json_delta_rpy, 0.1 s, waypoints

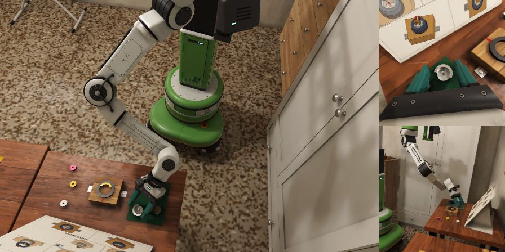R 876 62 41, 72 -28 -64, -36 -93 1, 60. Base. Camera 1076 276 1062, -51 -12 -85, -32 95 5

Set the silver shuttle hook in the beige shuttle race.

{"arm": {"position": {"x": 0.1, "y": 0.0, "z": -1.7}, "rotation": {"roll": 0.4, "pitch": 0.5, "yaw": 0.4}, "grip": 0.36}, "base": {"forward": -0.1, "left": -0.1, "turn_left": 0.0}}
